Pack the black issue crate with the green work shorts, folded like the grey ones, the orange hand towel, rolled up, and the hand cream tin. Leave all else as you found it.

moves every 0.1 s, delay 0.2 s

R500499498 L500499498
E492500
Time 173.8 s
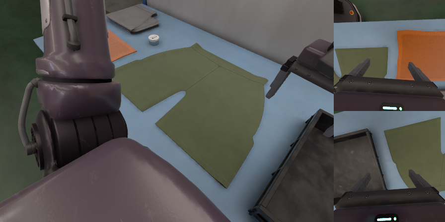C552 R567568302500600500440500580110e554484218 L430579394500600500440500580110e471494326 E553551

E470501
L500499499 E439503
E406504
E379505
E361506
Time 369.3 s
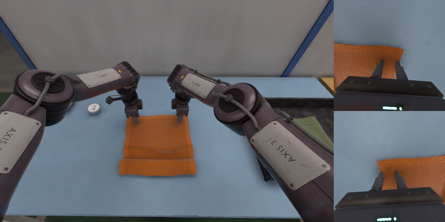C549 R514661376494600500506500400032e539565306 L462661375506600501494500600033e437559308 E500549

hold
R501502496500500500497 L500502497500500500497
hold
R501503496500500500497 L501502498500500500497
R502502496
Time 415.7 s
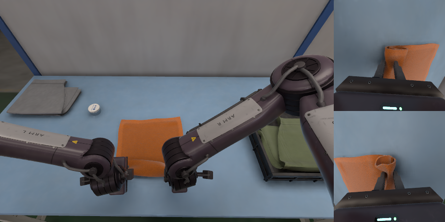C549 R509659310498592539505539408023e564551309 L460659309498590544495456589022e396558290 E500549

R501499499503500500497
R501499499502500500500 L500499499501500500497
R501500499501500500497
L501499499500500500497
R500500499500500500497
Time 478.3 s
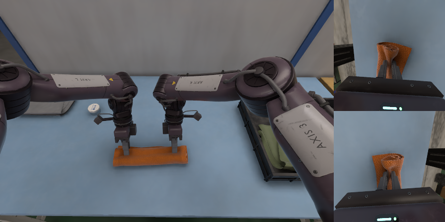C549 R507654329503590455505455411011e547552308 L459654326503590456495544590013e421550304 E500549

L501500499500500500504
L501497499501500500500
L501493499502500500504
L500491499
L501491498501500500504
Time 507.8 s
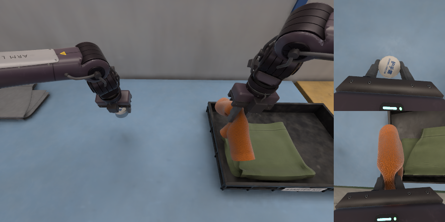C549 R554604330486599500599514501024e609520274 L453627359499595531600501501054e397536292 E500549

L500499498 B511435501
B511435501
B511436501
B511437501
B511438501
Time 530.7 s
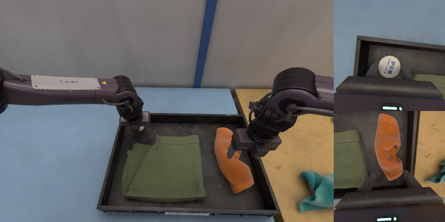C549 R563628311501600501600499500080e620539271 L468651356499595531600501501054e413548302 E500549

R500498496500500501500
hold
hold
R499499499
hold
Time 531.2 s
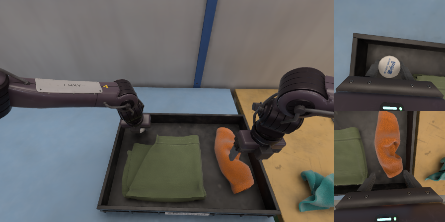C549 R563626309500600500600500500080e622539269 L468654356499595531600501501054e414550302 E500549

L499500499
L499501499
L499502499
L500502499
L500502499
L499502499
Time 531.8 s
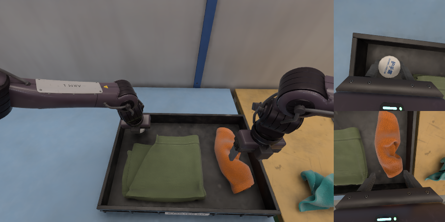C549 R563626309500600500600500500080e622539269 L468655356499595531600501501054e414550302 E500549

L499502499
L499502499
L500502499
L500502499
L499502499
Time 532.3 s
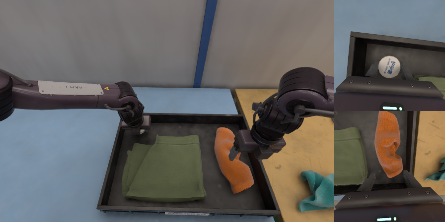C549 R563626309500600500600500500080e622539269 L468656356499595531600501501054e414551302 E500549

L499502499
L499502499
L499502499
L499499499
hold
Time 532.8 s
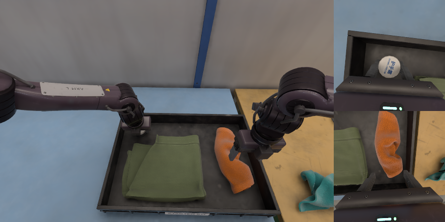C549 R563626309500600500600500500080e622539269 L468658356499595532600501501054e414552302 E500549

hold
hold
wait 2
L499499498500500500514
hold
hold
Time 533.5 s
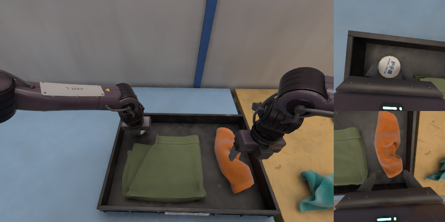C549 R563626309500600500600500500080e622539269 L468658356499595531600501501054e414552302 E500549

hold
hold
hold
L499500499500500500508
hold
hold
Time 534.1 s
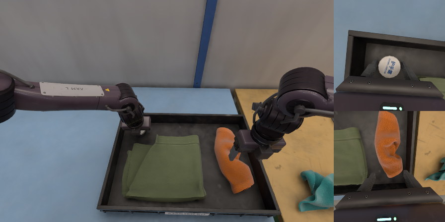C549 R563626309500600500600500500080e622539269 L468658356499595531600501501068e414552302 E500549

hold
L500498499
L500496498
L499493497
L499489495
L500486494
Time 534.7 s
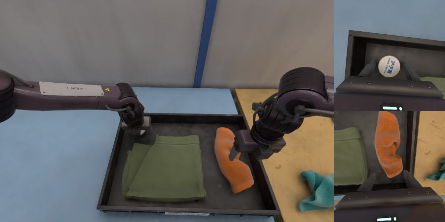C549 R563626309500600500600500500080e622539269 L468657356498595531600501501076e414552302 E500549

L500483494
L499481493
L499480493
L499480493
L500480494
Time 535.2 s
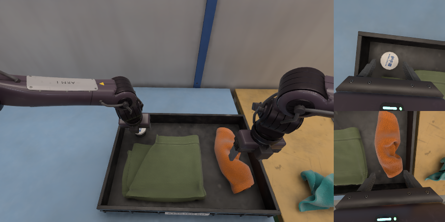C549 R563626309500600500600500500080e622539269 L468648353499595531600501501076e411547301 E500549

L500480495
L499479495
L499479495500500500497
L499479495
L499480495e499488497
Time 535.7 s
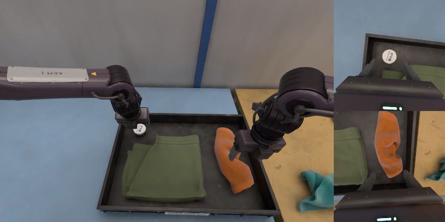C549 R563626309500600500600500500080e622539269 L468637350499595531600501501076e408542299 E500549

L499482496
L499485497500500500497
L499489498
L499493498500500500497
hold
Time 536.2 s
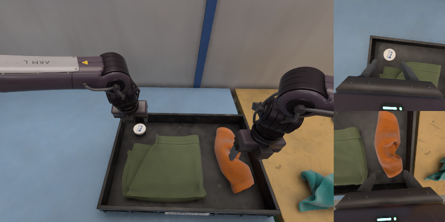C549 R563626309500600500600500500080e622539269 L468628349499595532600501501070e407536297 E500549

L500498499500500500497
hold
L499499499500500500497
hold
L499500499500500500497
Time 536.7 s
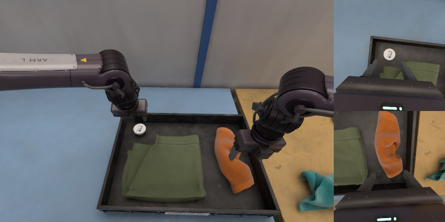C549 R563626309500600500600500500080e622539269 L468626348499595531600501501061e407535296 E500549

R499499500 L500500500 B499500500
R499499502 L500499502500500500497 B497500500
R500499504 L500499504 B495500500
R500499506 L499499506500500500497 B492500500
R499499508 L499499509 B490500500
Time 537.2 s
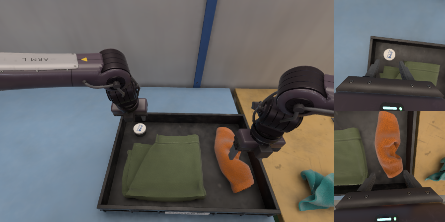C549 R563626310500600500600500500080e621539269 L468626349498595531600501501055e407535296 E500549

R499499510 L499499510501500500497 B488500500
R499499512 L500499512 B487500500
R500500513 L500499513500500500497 B486500501
R500500514 L500499514 B485500501
R500499514 L499500514 B485500500
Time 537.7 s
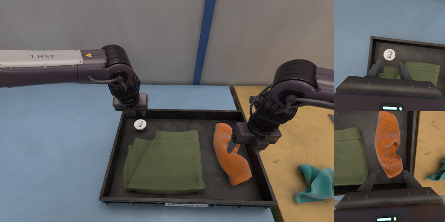C549 R563626316500600500600500500080e619538273 L468626356498595532600501501046e409536299 E500549

R499498513 L499500513 B486500500
R499499512 L500499512 B486500500
R499500512 L499499512 B487500500
R499499510 L499499510 B489500500
R500499508 L500499508 B491500500
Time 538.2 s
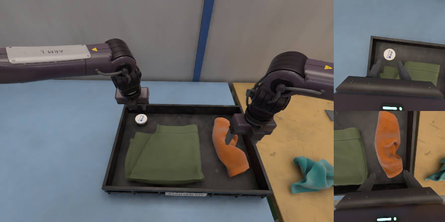C549 R563626324500600500600500500080e617538277 L468626364498595531600501501046e413537300 E500549

R500499506 L500500506 B493500500
R499499504 L499500504 B496500500
hold
L498499499
R497499500 L496499498 B500500498
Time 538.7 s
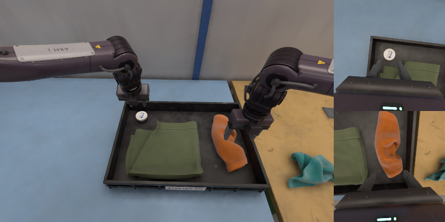C549 R563626328500600500600500500080e615537279 L468626368498595531600501501046e415537301 E500549

R495499500500499500500e494495506 L493499497500499500500 B500499495
R493499500 L490499496500498500500 B500499493
R491499501500498500500 L488499495 B500498491
R489500502500498500500 L486499495500498500500 B500498489
R487499504500497500500 L484499496500497500500 B501498488
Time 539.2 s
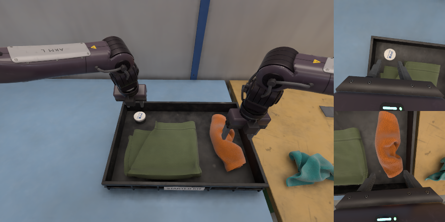C549 R561626328500600500600500501080e613536281 L465627367498595531600501503046e413537300 E500549

R486499504500497500500 L483499495500497500500e490497494 B501497486
R484499505501497500500 L480500494500497500500 B501497485
R483499505501497500500 L479500492500497500500 B501497483
R481499504500496500500 L477499491500496500500 B501497481
R479500504500496500500 L475499491500496500500 B501496480
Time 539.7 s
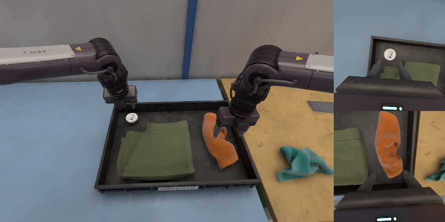C549 R553626331500600500600500507080e608535286 L456627364496595531600501508046e406536296 E500549

R479500504500496500500 L474499491500496500500 B501496480
R479499505500496500500 L473499490500495500500 B501496479
R478499505500495500500 L473499489500495500500 B501496477
R477499504500495500500 L473500488500496500500 B501495477
R476499503500495500500 L473500487500496500500 B501495477
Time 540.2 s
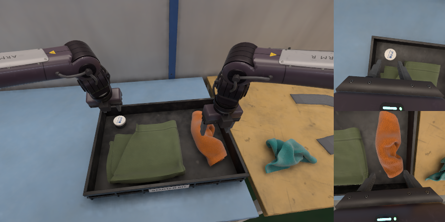C549 R542626334500600500599500514080e599535293 L442626359494595531599501517046e396537288 E500549

R476499503501495500500 L473499487500495500500 B501495477
R476500503501495500500 L473498487500495500500e486499484 B501496476
R477500503500496500500e477498511 L473499486500495500500 B501496476
R477499502500496501500e477498510 L474499486500495500500 B501496477
R477499501500495501500 L475500485500496501500 B501495478
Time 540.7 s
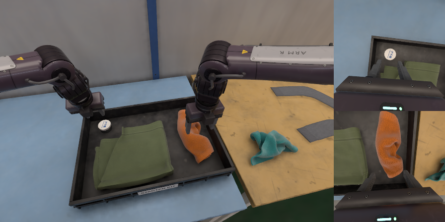C549 R528626337500600500597500524080e588534300 L427626353492595530597501525046e386538278 E500549

R478500501500495500500 L476499485500496501500 B501496478
R480500501500496500500 L478499486500496500500 B501496479
R481499500500496500500 L479499487500496500500 B501496480
R481499499501496500500 L480499486500496500500 B501496481
R483499499501497501500 L483499487500496500500 B501497482
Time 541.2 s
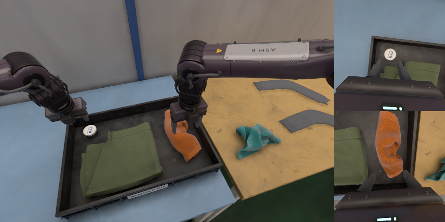C549 R516626338500600500595500532080e578534304 L413627345489595529594501533046e379540268 E500549

R485499500500497501500 L484499488500496500500 B501497484
R486499499500497500500 L486499489500497500500 B501497486
R488500499500498500500 L487499490500498501500 B501498487
R490500499500498500500 L489499491500498501500 B501498489
R492499499500498500500 L492499492500498500500 B500498491
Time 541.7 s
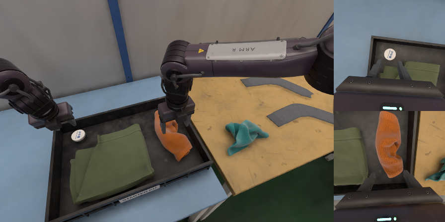C549 R507626338500600500593500538080e570534306 L404627339487595529592501539046e374543258 E500549

R494499498 L494499493 B500498493
R496499498500499500500 L496498495500499500500 B500499494
R498499499 L498499497
hold
R500500499 L500499498
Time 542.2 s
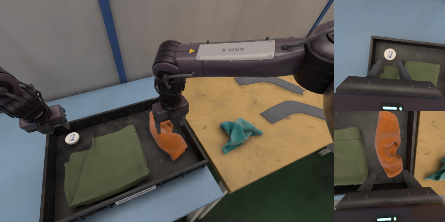C549 R503626338500600500592500540080e566535307 L400626336486595528591501542046e373545254 E500549

hold
hold
hold
hold
R501499499
hold
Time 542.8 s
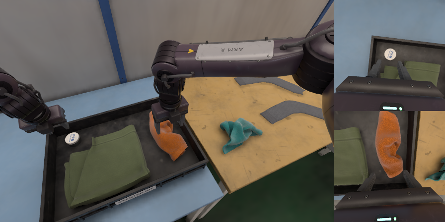C549 R502626338500600500592500540080e566535307 L400626336486595528591501542046e373545254 E500549

Re498503500 Le501504502
Re498505499 L501498499e501507501
Re499506499 Le501509501
Re499507499 Le501509501
R501498499e498508498 Le501510502
Re498508498 Le501512502
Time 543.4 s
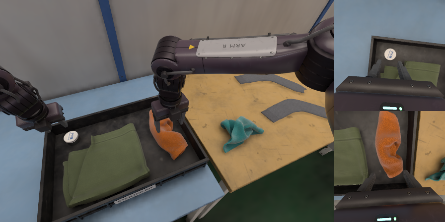C549 R502623338500600500592500540080e566533306 L400623336486595528591501542046e373545254 E500549

Re498509498 Le501513502
Re498510498 Le501514502
Re498510497 Le501514502
Re498510497 Le501514502
Re497510497 Le502512502
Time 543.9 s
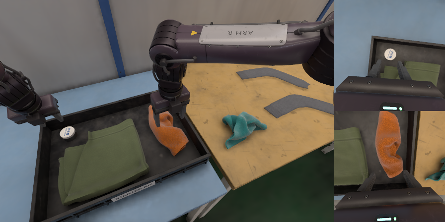C549 R502614338500600500592500540080e566528305 L400614336486595528591501542046e373543253 E500549

Re497510497 Le503506502
Re497510497 Le503502501
Re497509498 Le503501501
R501500498e496508498 L501499498e503501501
Re496507498 Le503500501
